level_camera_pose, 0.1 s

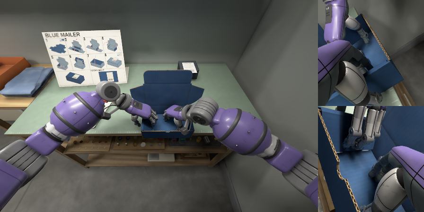R 62 502 308, 0 100 1, -65 -1 76, 59, tips 15 10 124, 21 85 126, 4 84 125, -12 86 121. L -68 482 296, 2 100 0, -100 2 -1, 45, tips 15 -24 125, 21 -83 125, 4 -85 126, -13 -80 121. Base. Head 0 50. Camera 519, 0 77 64, 100 0 0
R516625327500600501435499576059t500500500i500500500m500500500r500500500 L483621324502600500400502499045t500500500i500500500m500500500r500500500 B500500500 E500500

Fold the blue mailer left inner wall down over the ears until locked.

R516628327501600500435501576061t501500501m500501500 L482621324496600500400496499042t500496500m500501500r500501500
